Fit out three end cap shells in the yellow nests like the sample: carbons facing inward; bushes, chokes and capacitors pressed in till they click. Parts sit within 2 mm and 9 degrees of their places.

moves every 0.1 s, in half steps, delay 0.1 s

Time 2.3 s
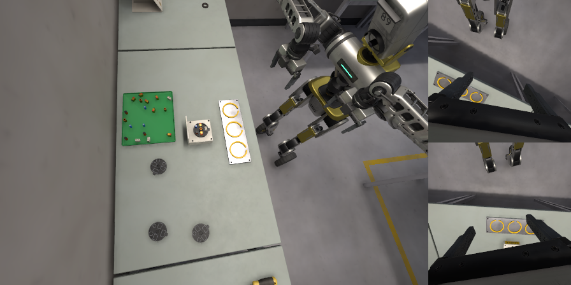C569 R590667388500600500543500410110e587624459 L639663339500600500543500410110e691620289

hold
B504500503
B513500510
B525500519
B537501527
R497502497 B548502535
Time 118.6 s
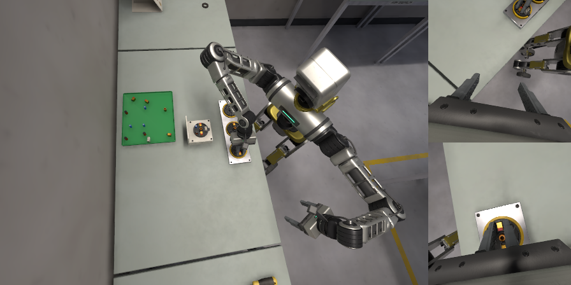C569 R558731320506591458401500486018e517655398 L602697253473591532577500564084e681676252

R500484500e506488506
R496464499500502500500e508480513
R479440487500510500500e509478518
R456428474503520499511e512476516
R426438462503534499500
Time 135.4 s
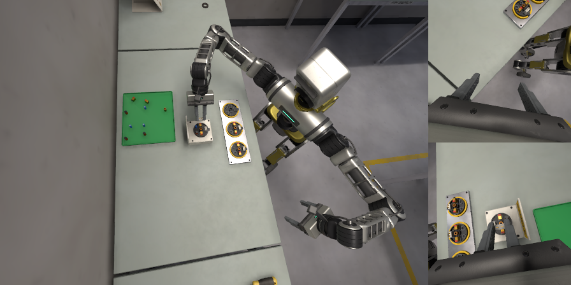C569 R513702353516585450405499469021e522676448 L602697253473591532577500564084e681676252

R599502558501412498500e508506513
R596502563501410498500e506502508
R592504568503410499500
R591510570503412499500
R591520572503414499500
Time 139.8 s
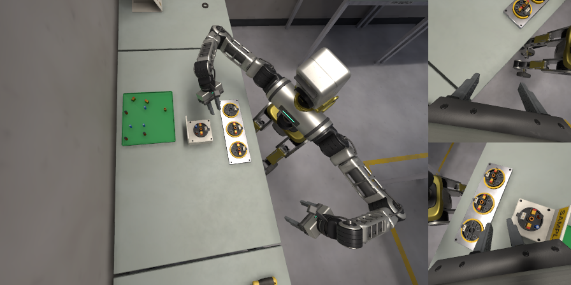C569 R520705360527587459416501446031e523677450 L602697253473591532577500564084e681676252

R398500451501588503500
R396502457503588503500
R393504460504588501500
R392504464502590501500
R391502472502590501500e484462449
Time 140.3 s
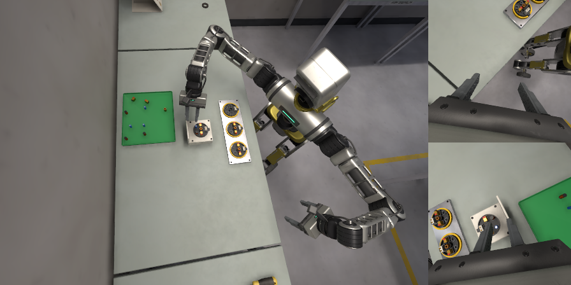C569 R491705349488589455404501527031e519671441 L602697253473591532577500564084e681676252

R390502476502588501500e484460438
R387500480502588501500
R385506485503588499500
R384516489503588499500
R387532492503586499500
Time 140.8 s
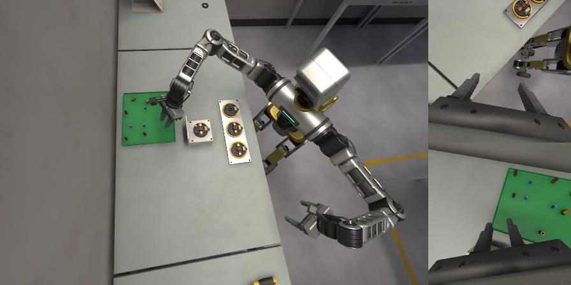C569 R460706344461590480456501590031e514663419 L602697253473591532577500564084e681676252

R397558493503578499500
R411580495503566499500
R440584498502546501500
R466576500501526503500
R485556502
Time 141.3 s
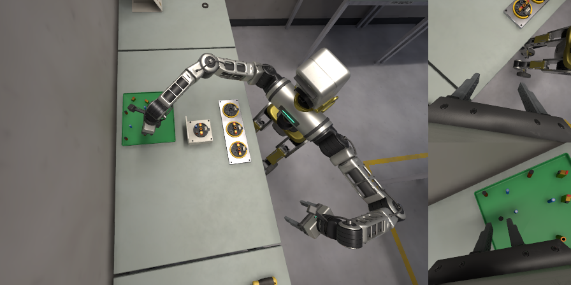C569 R440724344458591503507500600031e511671396 L602697253473591532577500564084e681676252

R494536498500502500500
R500518500
hold
hold
hold
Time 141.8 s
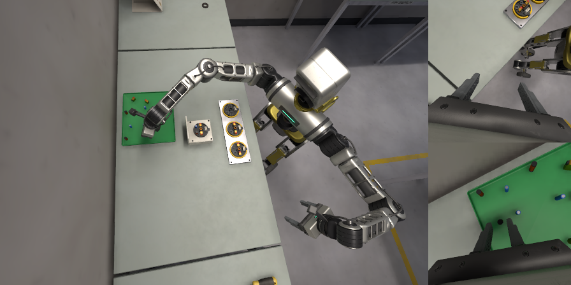C569 R440729343458591503508500600031e511673395 L602697253473591532577500564084e681676252

R494510500
R489520501
R489522501
R494518500499502502500
R496510501
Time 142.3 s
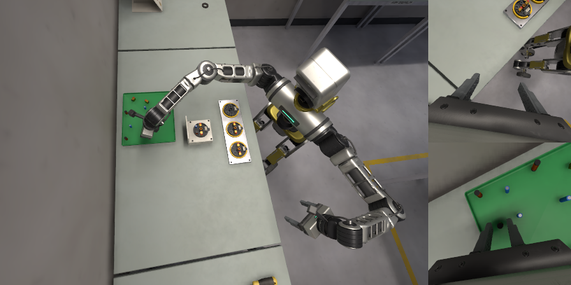C569 R438733344458591503508500600031e510676394 L602697253473591532577500564084e681676252

R497506501500500500500
hold
hold
R501500498500500500469
hold
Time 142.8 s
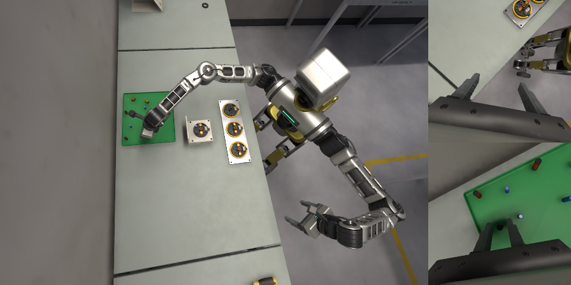C569 R438734344458591503508500600019e510676394 L602697253473591532577500564084e681676252

R500500500
hold
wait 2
R500484500
R503464497
R520442483e508464496
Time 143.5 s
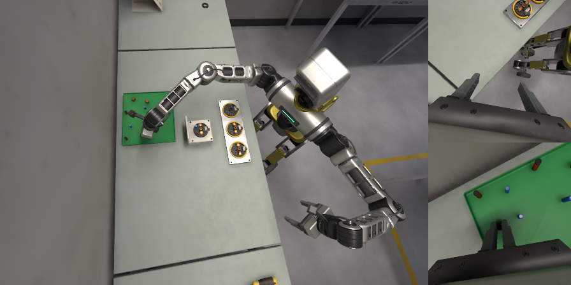C569 R438732344458591503508500600012e511675394 L602697253473591532577500564084e681676252

R544430466e513452493
R573438447
R593458437
R604474434
R612486436501502498500
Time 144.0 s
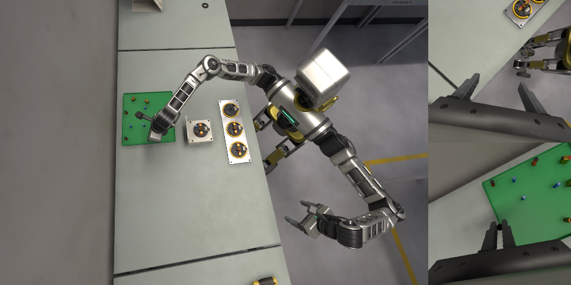C569 R455717331457590503508500600012e514663391 L602697253473591532577500564084e681676252

R618494444
R621500454
R625500468
R628500479500502500500e519468487
R628500498e519466491
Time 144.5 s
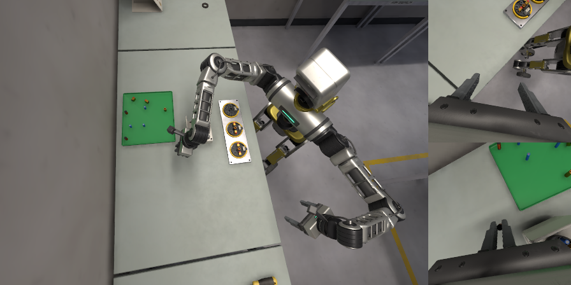C569 R489715318457590504509500600012e519655387 L602697253473591532577500564084e681676252

R630502513e517470499
R626502533e516470509
R619502549501502498500
R611500566
R603502578
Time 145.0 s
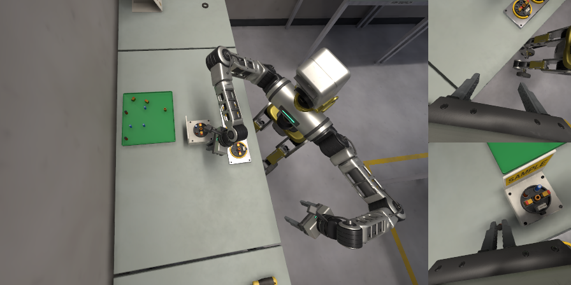C569 R523716326457590504510500599012e523647390 L602697253473591532577500564084e681676252

R592506587501502496500
R579512589e509478530
R560524577
R542534559
R523534534
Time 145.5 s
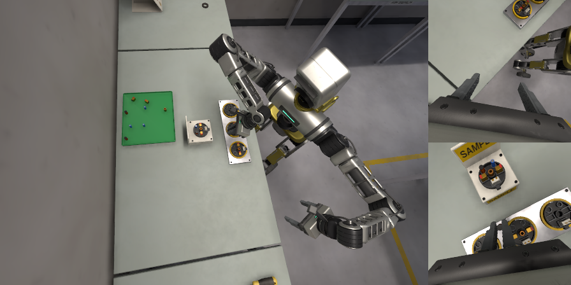C569 R545719347457590504511500599012e525643396 L602697253473591532577500564084e681675252

R510528514
R504516501
hold
R500500500
hold
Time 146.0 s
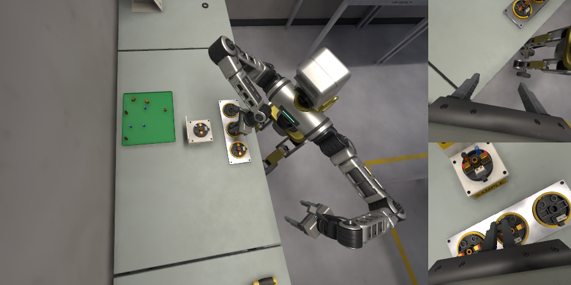C569 R547724351458591505511500599012e524644394 L602697253473591532577500564084e681675252

R500502500
R500506500
R498514499
R498520499
R500522500
R500520500
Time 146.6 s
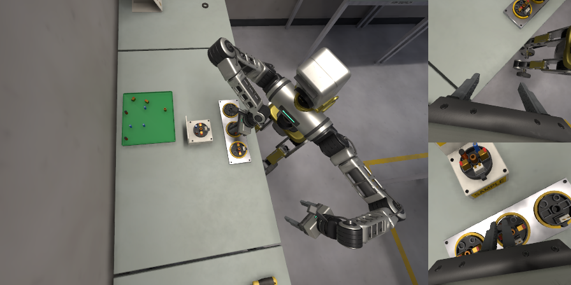C569 R547728350458591505511500599012e523646392 L602697253473591532577500564084e681675252

R500518500
R500510500
hold
hold
R500506500
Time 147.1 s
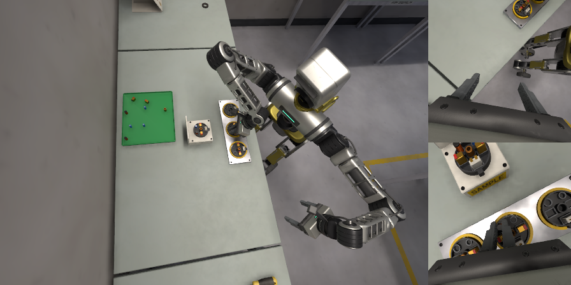C569 R547731350458591505511500599012e523647391 L602697253473591532577500564084e681675252

R500510500
R499512502
R499516502
hold
hold
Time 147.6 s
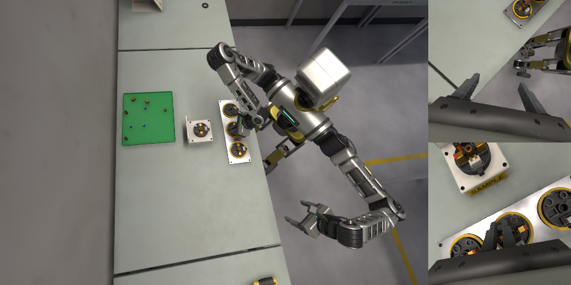C569 R547731350457590505511500599012e523647390 L602697253473591532577500564084e681675252

hold
R499506502
R499500502
hold
R500500500500500500510
R500500500500500500505
hold
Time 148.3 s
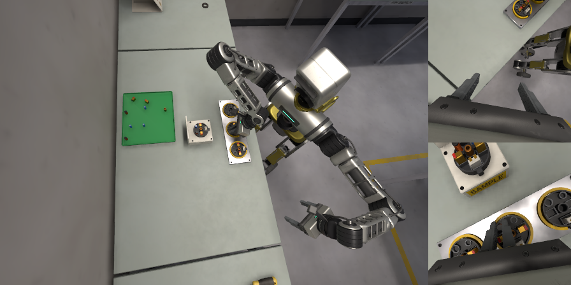C569 R547731351458591505511500599018e523647390 L602697253473591532577500564084e681676252

hold
hold
hold
R500484500
R496464501
R479440512499502502500e507476559
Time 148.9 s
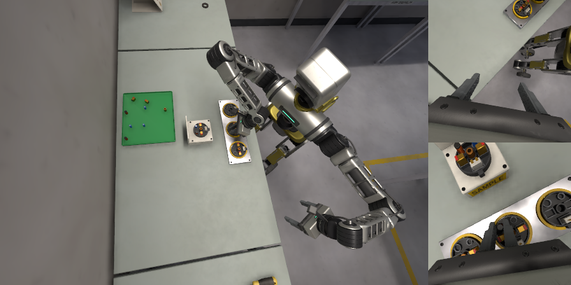C569 R546727351458591505511500599017e523646393 L602697253473591532577500564084e681675252

R460424527499504502523
R433430546501506503500
R408450559501510503500
R396472566501512503500
R389486566501510504500e497558610
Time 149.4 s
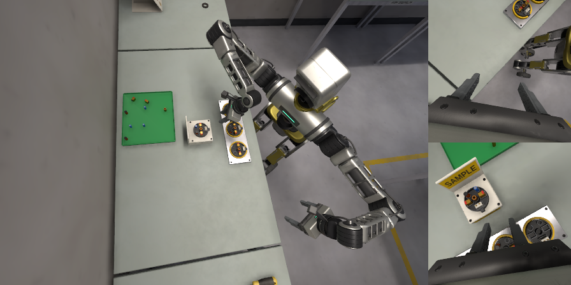C569 R527712364457590508518500598040e521650425 L602697253473591532577500564084e681676252

R386494563503510505500e504560595
R385498561503512505500e505562577
R382500556503512505500e505556558
R380500551502512507500e506544542
R377502546502512507500e505528525
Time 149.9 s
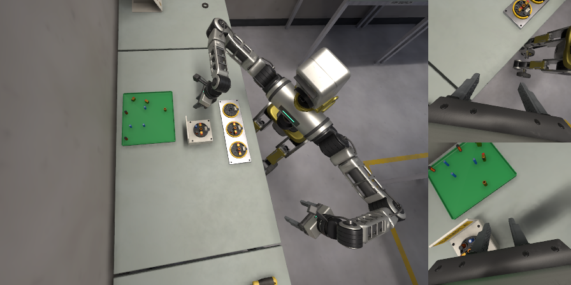C569 R495711380456589513528500596040e523666445 L602697253473591532577500564084e681676252

R375500539503512505500
R375498532503510505500e490516493
R372500527502510507500
R370502522500512506500
R369500516503510505500
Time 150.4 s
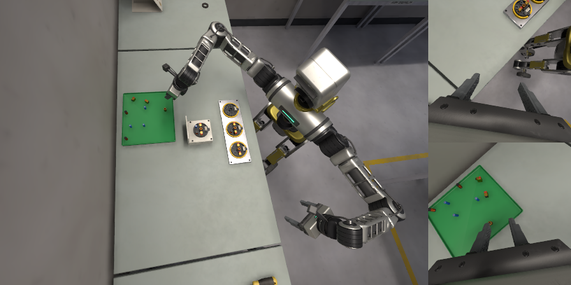C569 R461711389455587519539500592040e520669442 L602697253473591532577500564084e681676252

R369506510503510505500e468500434
R372514506502510507500
R382530503502508507500
R393542500503508505500
R417554497501506504500
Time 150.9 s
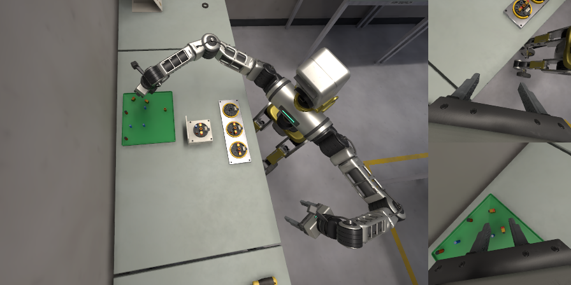C569 R428717392455586525547499588040e512671420 L602697253473591532577500564084e681676252

R444560497501504504500
R469550499
R487536496
R495518494
R499508497
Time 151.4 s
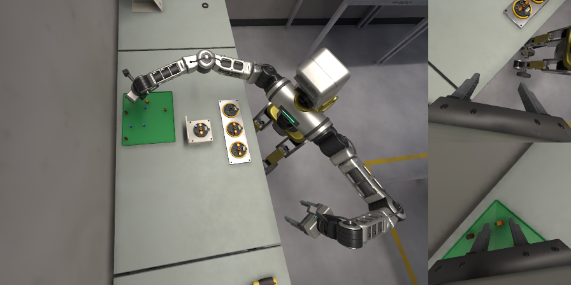C569 R420728392454585526549500587040e509678411 L602697253473591532577500564084e681676252

hold
hold
R495510503500502500500
R491520503500504500500
R489522501500504500500
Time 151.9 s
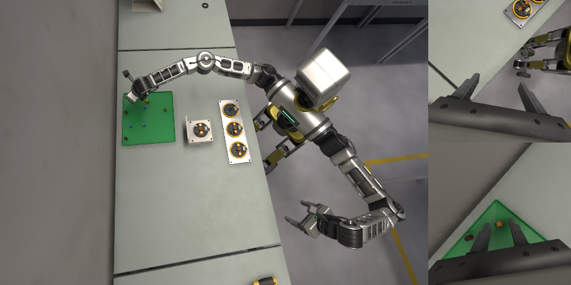C569 R419730393454585527550500587040e509679409 L602697253473591532577500564084e681676252

R491516501
R495510503
R497506501
hold
hold
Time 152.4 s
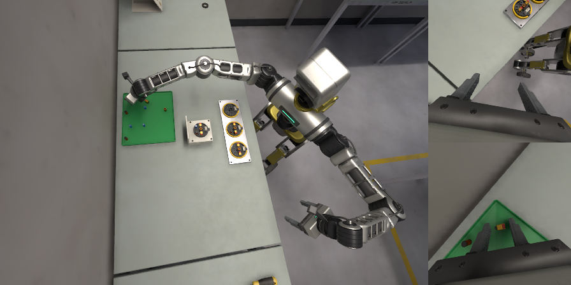C569 R417733393454585527551500586040e509681407 L602697253473591532577500564084e681676252

R500500500500500500460
hold
hold
hold
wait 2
R500484500
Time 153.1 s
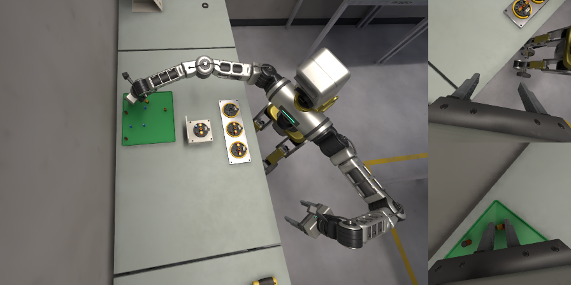C569 R417733393454585527551500586021e509681407 L602697253473591532577500564084e681676252

R503464499500498500500
R508434494500494500500
R516412490500486500500
R532408477500472500500
R551414465500458500500
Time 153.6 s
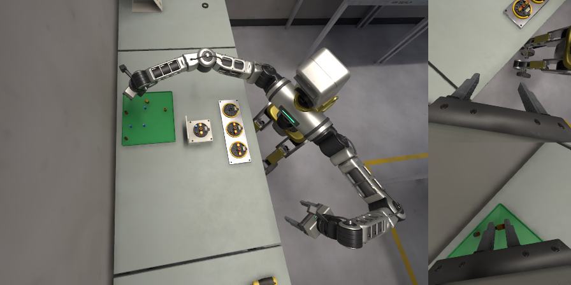C569 R421715390451585521540500592022e511672414 L602697253473591532577500564084e681676252

R567430454500442500500
R582446444500428500500e527480588
R592466439501420498500
R599486439501416498500
R599498443499414497500
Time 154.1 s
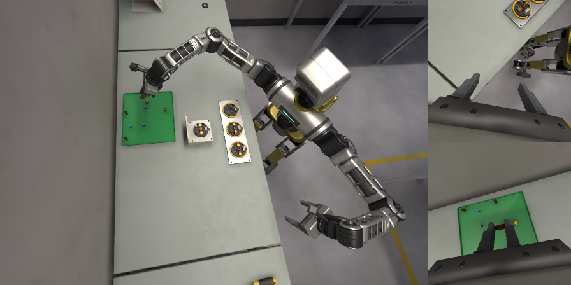C569 R444702375448584487473499596021e518669437 L602697253473591532577500564084e681675252

R600500449499414497500
R600500456500414500500
R600502462500414500500
R600504468501414498500
R602502475501414498500
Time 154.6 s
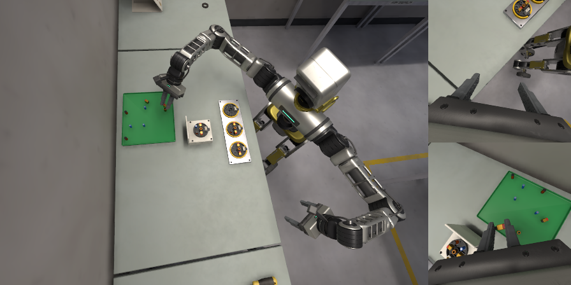C569 R472702363474585454412499547021e522676448 L602697253473591532577500564084e681676252

R603502484501414498500e508504513
R603502492499414497500
R604500501499416497500
R605502507501416498500
R604502516501414498500
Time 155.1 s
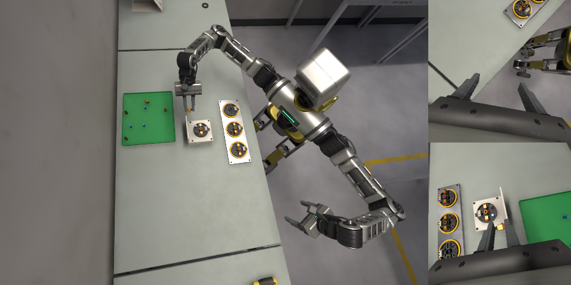C569 R500702362516585449405499469021e524677450 L602697253473591532577500564084e681676252

R607502521501414498500
R609500528501414498500
R607500533503414499500e495490490
R607508540503414499500e495490490
R608518544501414498500e495494490
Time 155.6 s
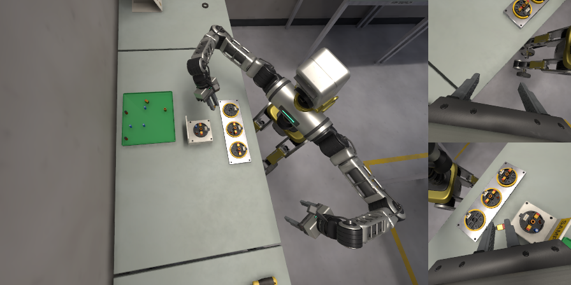C569 R530703370547586478458499409021e523676449 L602697253473591532577500564084e681676252

R600538542501422496500
R587560537501432498500
R564572530501448498500
R538570518501468498500
R519556508501486498500
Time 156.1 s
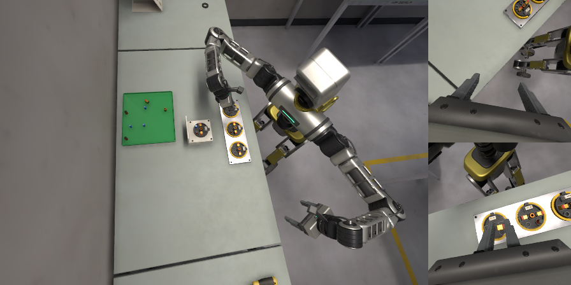C569 R550718379552585507513500401021e521679447 L602697253473591532577500564084e681676252

R508536502500496500500
R500518500
hold
R500502500
hold
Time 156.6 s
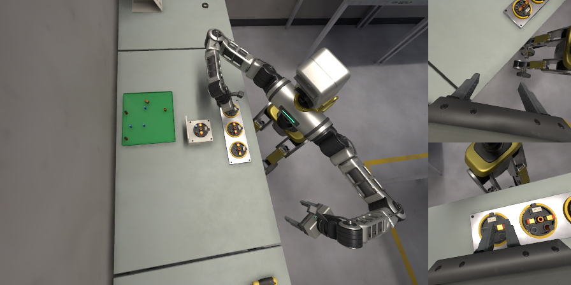C569 R551723379552585508515500401021e521680447 L602697253473591532577500564084e681676252

hold
R500504500
R498510499
R498518499
R500522500
R500520500
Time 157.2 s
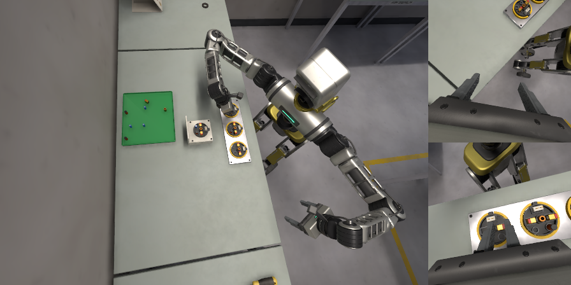C569 R551727379552585508515500401021e521681447 L602697253473591532577500564084e681676252

R500516500
R500514500
R500512500
hold
hold
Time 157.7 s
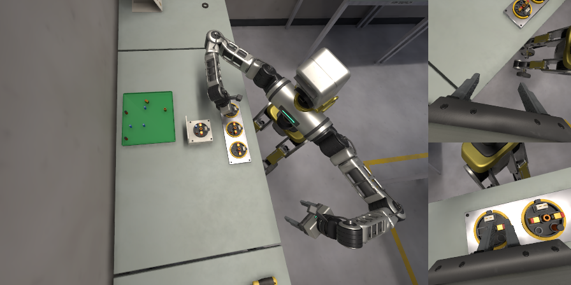C569 R551730379552585508515500401021e520682447 L602697253473591532577500564084e681676252

R500502500500498500510
R500502500500498500507
hold
hold
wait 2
R500484500e502486501
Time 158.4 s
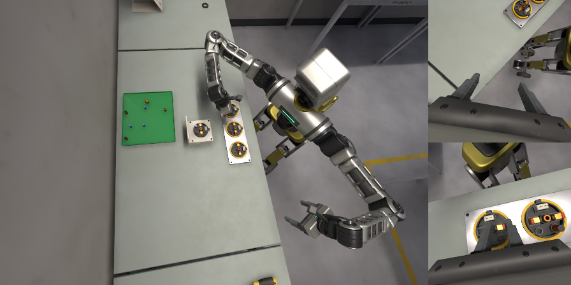C569 R551730379552585508515500401028e520682446 L602697253473591532577500564084e681676252

R494468498500502500500e503484505
R471454499500510500500
R443450501500520500503
R414466500500528500500
R393486500500534500500
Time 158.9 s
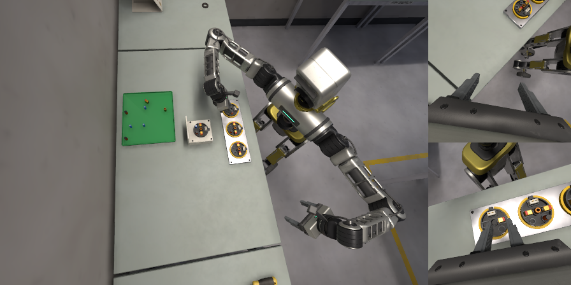C569 R542720379553585502505500400031e522680449 L602697253473591532577500564084e681676252

R384498502500536500500
R382502501500538500500
R382502501502538501500
R382502501502538501500
R382502501499538502500e485486474
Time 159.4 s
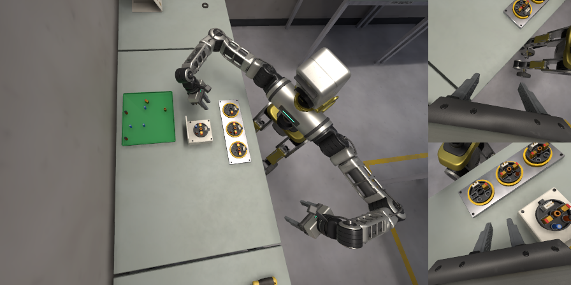C569 R510719380551584484469500405031e521681448 L602697253473591532577500564084e681676252

R382502501499538502500
R383502499501538503500
R383504499502536501500
R385506500499536502500
R392514498501536503500
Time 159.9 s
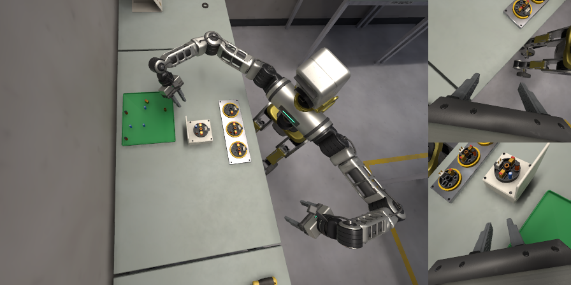C569 R478719380542584467438500422031e515678435 L602697253473591532577500564084e681676252

R415528499501528503500
R440540498501518503500
R467538498501510503500
R488528498
R498516499
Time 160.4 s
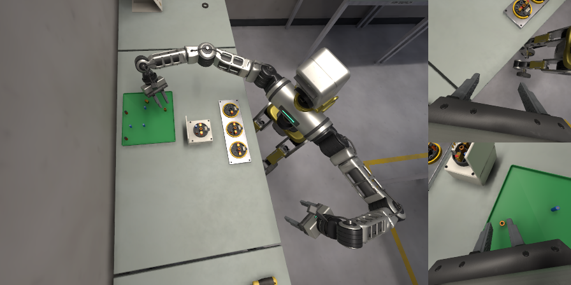C569 R461727381535585460424500435031e511681424 L602697253473591532577500564084e681676252

R498506499
hold
hold
R504510495
R507518490498502499500
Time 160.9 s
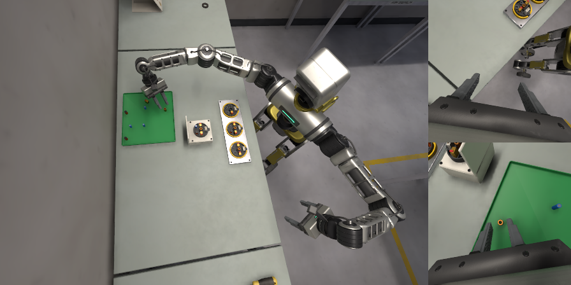C569 R460728380534585460424500435031e511682424 L602697253473591532577500564084e681676252

R507520492
R506516494500500500500
R504512495
R501506498
hold
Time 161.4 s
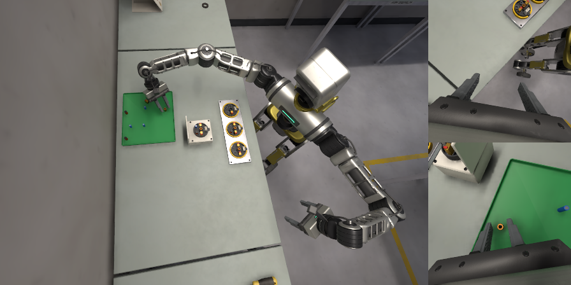C569 R462733379534585460424500435031e511683425 L602697253473591532577500564084e681676252

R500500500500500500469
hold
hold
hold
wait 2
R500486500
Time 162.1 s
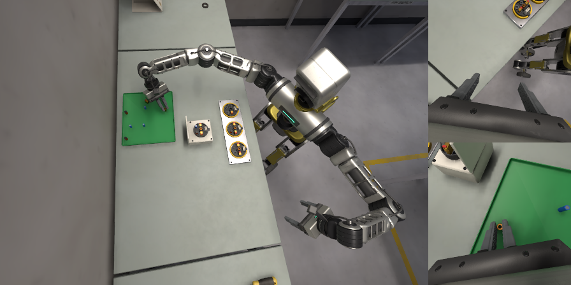C569 R462733378534585460424500435013e511683425 L602697253473591532577500564084e681676252

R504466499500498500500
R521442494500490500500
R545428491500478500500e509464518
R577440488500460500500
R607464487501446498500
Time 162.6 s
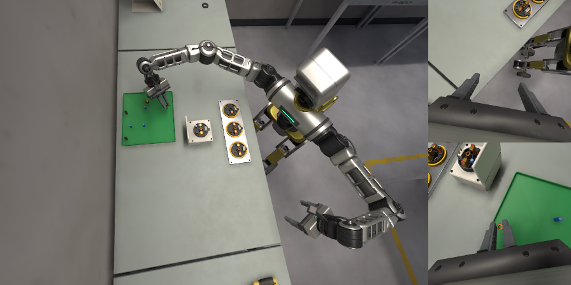C569 R469720377538585464432499426014e513677430 L602697253473591532577500564084e681676252

R619484493501438498500
R623494501501432498500
R625500509501430498500
R623500515499428497500
R621500521499424497500e508496515
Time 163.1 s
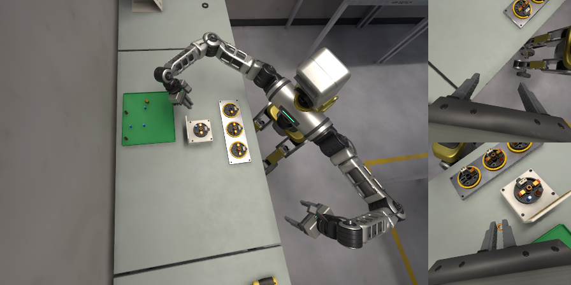C569 R502717376552585494488500401013e516677438 L602697253473591532577500564084e681676252

R620500525501418498500e505490506
R611500526501416498500
R601500525501416498500
R592500522501416498500
R581500517501416498500e486478456
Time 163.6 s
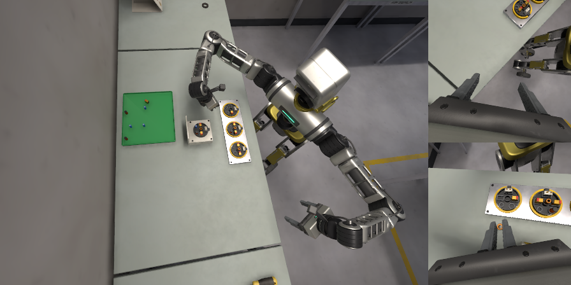C569 R533717383541585533562501421013e516675436 L602697253473591532577500564084e681676252

R566500510501418498500e486472445
R553502506501422498500e491460441
R539516502501434498500e492470445
R527528500501450498500e491488453
R515530498499472497500
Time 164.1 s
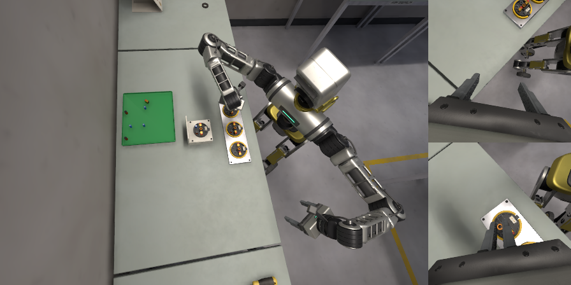C569 R548719385510585552598501480013e513667421 L602697253473591532577500564084e681676252

R504524499498490499500
R500514500500498500500
hold
hold
hold
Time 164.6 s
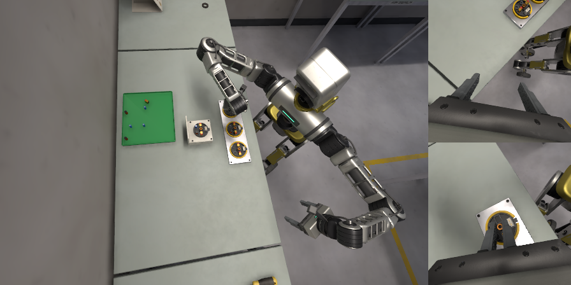C569 R549723385506585553599500489013e512669419 L602697253473591532577500564084e681676252

R500506500
R500514500
R500520500
R500522500
R500520500
R500516500
